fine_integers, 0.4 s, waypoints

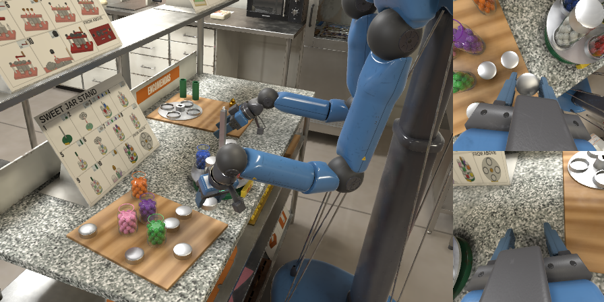R 506 -215 915, 77 0 -64, 0 -100 0, 62. L 479 248 933, 29 -42 -86, -84 -54 -1, 47. Base. Camera 359 1175 1623, 7 -87 -50, -99 -11 4
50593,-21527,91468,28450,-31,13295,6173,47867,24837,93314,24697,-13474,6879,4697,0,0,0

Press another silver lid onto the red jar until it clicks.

50556,-21563,91482,28453,-31,13300,6173,42036,11915,101180,26465,-10527,7450,3715,-8,3,1
